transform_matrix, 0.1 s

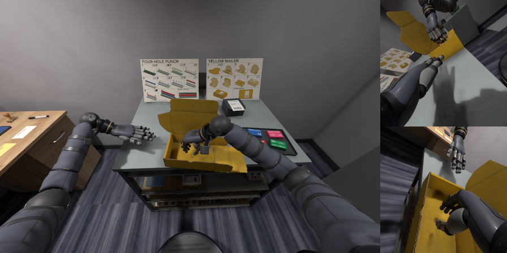R 478 -17 914, 0 -1 -100, 45 89 -1, 25, tips 15 27 124, 21 68 126, 4 66 125, -13 67 122, -28 69 109. L 545 262 889, 2 -25 -97, -4 97 -25, 30, tips 56 -104 74, 27 -144 97, 5 -154 102, -18 -142 102, -40 -123 85. Base. Head -2 44. Camera 132 0 1410, 72 -3 -69, -3 -100 0
right matrix: -0.891 0.454 0.000 0.478 0.454 0.891 -0.008 -0.017 -0.004 -0.008 -1.000 0.914; gripper: 0.025; thumb: 0.015 0.027 0.124; index: 0.021 0.068 0.126; middle: 0.004 0.066 0.125; ring: -0.013 0.067 0.122; little: -0.028 0.069 0.109
left matrix: -0.999 -0.043 0.018 0.545 -0.046 0.968 -0.247 0.262 -0.007 -0.247 -0.969 0.889; gripper: 0.030; thumb: 0.056 -0.104 0.074; index: 0.027 -0.144 0.097; middle: 0.005 -0.154 0.102; ring: -0.018 -0.142 0.102; little: -0.040 -0.123 0.085
base: 0.000 0.000 0.000
head: -0.034 0.768

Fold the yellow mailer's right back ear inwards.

right matrix: -0.916 0.398 0.058 0.470 0.402 0.905 0.138 -0.072 0.003 0.150 -0.989 0.932; index: 0.021 0.067 0.125; middle: 0.005 0.066 0.125
left matrix: -0.999 0.035 -0.006 0.521 0.035 0.996 -0.081 0.245 0.003 -0.081 -0.997 0.928; gripper: 0.029; thumb: 0.055 -0.104 0.074; index: 0.027 -0.143 0.097; middle: 0.005 -0.154 0.101; ring: -0.017 -0.145 0.098
